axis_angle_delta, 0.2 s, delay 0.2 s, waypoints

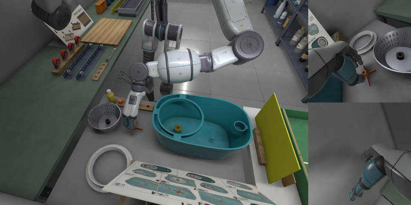R 727 -32 779, 68 60 -43, 70 -71 11, 119, tips 21 -14 152, 30 130 154, 6 130 155. L 619 110 68, 5 1 -100, -98 -17 -5, 34, tips 22 -31 153, 34 -85 155, 9 -85 154. Camera 973 385 749, -57 -26 -78, -38 92 -2

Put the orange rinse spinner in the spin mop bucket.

right position: 0.0 0.0 0.0; rotation: -0.20 -0.11 0.97 0.3; thumb: 0.0 0.0 0.0
left position: -0.1 0.0 -3.2; rotation: -0.88 -0.17 0.44 0.4; gripper: 3.4; thumb: 0.0 0.0 0.0
